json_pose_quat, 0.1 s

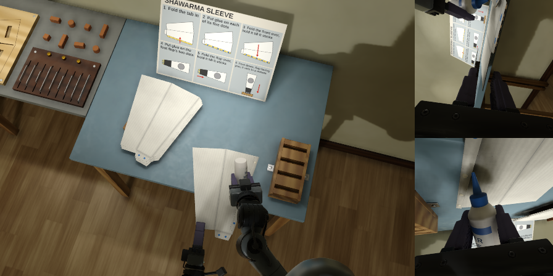R 538 -21 840, 71 5 -70, -7 100 0, 39. L 394 114 782, 99 -16 0, 0 0 -100, 26. Base. Camera 213 92 2091, 35 -1 -94, -3 -100 0
{"right": {"position": [0.538, -0.021, 0.840], "rotation": [0.389, -0.030, 0.921, 0.014], "gripper": 0.039}, "left": {"position": [0.394, 0.114, 0.782], "rotation": [0.459, -0.458, 0.539, -0.538], "gripper": 0.026}, "base": [0.000, 0.000, 0.000]}

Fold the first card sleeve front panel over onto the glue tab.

{"right": {"position": [0.514, -0.014, 0.837], "rotation": [0.388, -0.030, 0.921, 0.013], "gripper": 0.001}, "left": {"position": [0.392, 0.114, 0.781], "rotation": [0.458, -0.459, 0.539, -0.538]}}
